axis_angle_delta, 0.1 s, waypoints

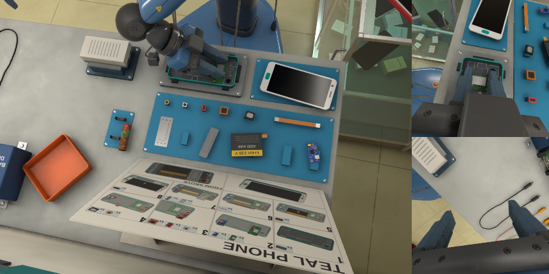R 521 -272 1046, 8 5 -100, 97 -25 7, 94. L 370 167 875, -18 73 -66, 97 23 0, 29. Base. Camera 698 357 1620, -20 -19 -96, -41 91 -9

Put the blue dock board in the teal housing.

right position: 0.0 0.0 0.0
left position: 0.0 0.0 0.5; rotation: 0.24 -0.56 -0.79 0.9
base: 0.0 0.0 0.0
